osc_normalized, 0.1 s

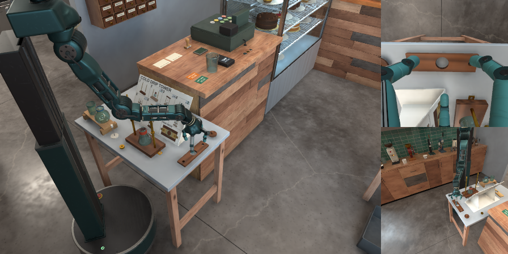R 544 -73 104, 2 -1 -100, -100 -6 -2, 99, tips 0 -58 153, 50 29 153, -50 29 153. Base. Camera 235 -1118 1181, 20 72 -66, 96 -29 -3

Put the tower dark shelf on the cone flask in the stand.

[0.007, 0.002, 0.001, 0.004, 0.006, -0.004, -0.35, 0.000, 0.000, 0.000, 0.000, 0.000, 0.000, 0.000, 0.000, 0.000, 0.000, 0.000, 0.000]
